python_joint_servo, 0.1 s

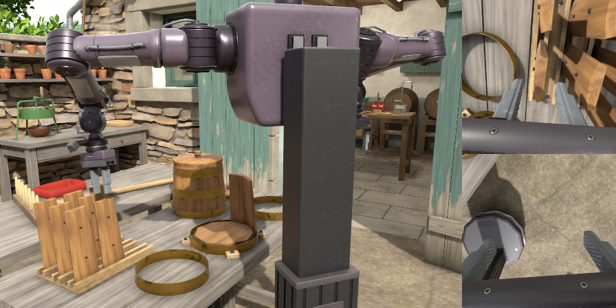R joints 115 81 -129 100 -76 2 -69, 404 -456 323, 0 1 -100, -5 -100 -1, 110. L joints 91 77 -115 90 -74 5 52, 376 464 259, -15 -5 -99, 77 62 -15, 40. Torso joints 921. Base. Camera -846 451 594, 93 -31 -19, -32 -95 -1
right.servo_j([2.014, 1.422, -2.246, 1.750, -1.324, 0.026, -1.210])
right.gripper.move(0.110)
left.servo_j([1.587, 1.344, -2.001, 1.578, -1.291, 0.087, 0.903])
left.gripper.move(0.040)
torso.move(0.921)
base.move(0.000, 0.000, 0.000)

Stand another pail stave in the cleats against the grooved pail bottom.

left.servo_j([1.581, 1.342, -2.002, 1.576, -1.285, 0.086, 0.903])
